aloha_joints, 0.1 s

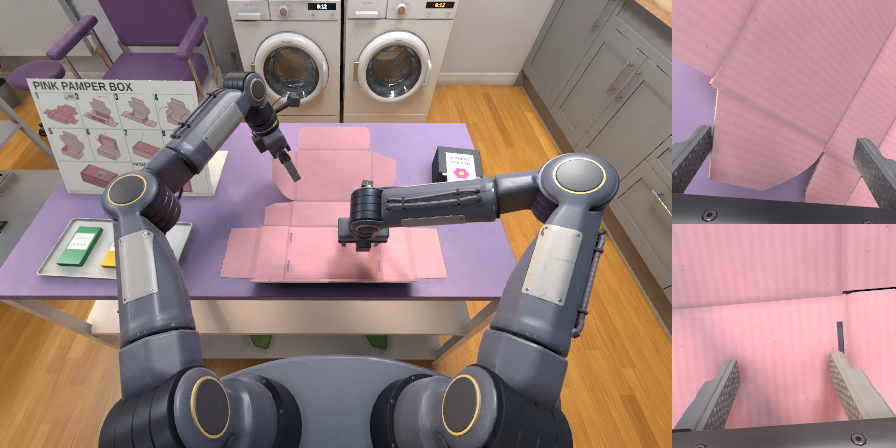R joints 20 65 55 112 -97 68 87, 461 -61 17, 28 0 -96, 0 -100 0, 70. L joints 18 77 75 47 -73 90 -38, 653 127 102, 0 -29 -96, -90 -42 12, 110. Torso joints 490. Base. Head 0 55. Camera 44 0 693, 57 0 -82, 0 -100 0
[0.319, 1.339, 1.302, 0.819, -1.273, 1.563, -0.656, 1.00, 0.354, 1.137, 0.961, 1.952, -1.691, 1.190, 1.511, 0.63, 0.490, 0.000, 0.000, 0.000, -0.001, 0.960]

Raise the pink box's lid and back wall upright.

[0.297, 1.310, 1.323, 0.761, -1.193, 1.675, -0.682, 1.00, 0.355, 1.158, 0.939, 1.945, -1.715, 1.178, 1.514, 0.63, 0.489, 0.000, 0.000, 0.000, 0.001, 0.958]
